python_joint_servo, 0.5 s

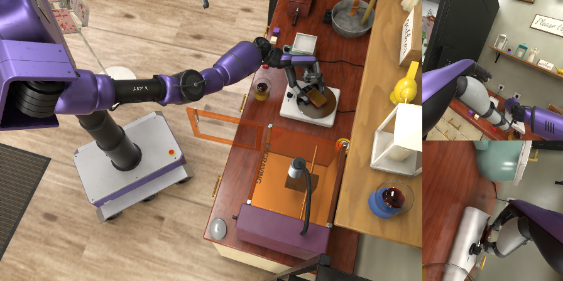R joints 50 4 -58 30 -28 -62 33, 996 -467 952, 5 -86 -50, 100 5 0, 32, tips 26 42 217, 26 122 219, 11 79 109, -18 75 98, -39 73 89. L joints 34 38 -52 98 -116 7 -135, 812 51 1247, 15 -92 -36, -95 -2 -32, 168, tips 26 18 216, 37 -182 218, 7 -183 219, -22 -184 213, -49 -181 180. Torso joints 797. Camera 294 -1059 2464, 11 37 -92, 89 -46 -8
right.servo_j([0.878, 0.078, -1.007, 0.515, -0.487, -1.081, 0.581])
right.gripper.move(0.032)
right.move_thumb(0.026, 0.042, 0.217)
right.move_index(0.026, 0.122, 0.219)
right.move_middle(0.011, 0.079, 0.109)
right.move_ring(-0.018, 0.075, 0.098)
right.move_little(-0.039, 0.073, 0.089)
left.servo_j([0.586, 0.659, -0.910, 1.708, -2.020, 0.116, -2.349])
left.gripper.move(0.168)
left.move_thumb(0.026, 0.018, 0.216)
left.move_index(0.037, -0.182, 0.218)
left.move_middle(0.007, -0.183, 0.219)
left.move_ring(-0.022, -0.184, 0.213)
left.move_little(-0.049, -0.181, 0.180)
torso.move(0.797)

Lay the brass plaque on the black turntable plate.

right.servo_j([0.860, 0.105, -1.006, 0.545, -0.486, -1.081, 0.578])
right.gripper.move(0.018)
right.move_thumb(0.027, 0.067, 0.212)
right.move_index(0.030, 0.097, 0.213)
right.move_ring(-0.018, 0.075, 0.097)
right.move_little(-0.038, 0.073, 0.089)
left.servo_j([0.587, 0.657, -0.910, 1.708, -2.021, 0.117, -2.348])
